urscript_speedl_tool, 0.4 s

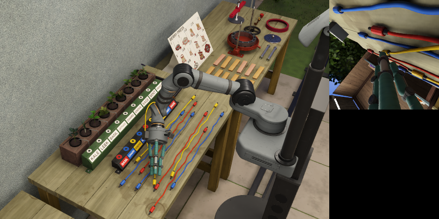R 3 1377 1154, -2 48 -87, 4 87 48, 25. Base. Camera 1417, 2 66 76, 100 -3 0

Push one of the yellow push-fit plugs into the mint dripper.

speedl(in_tool([0.007, 0.007, 0.067, 0.01, -0.04, 0.01]), a=5)
rq_move(205)
set_base([0.000, 0.000, 0.000])
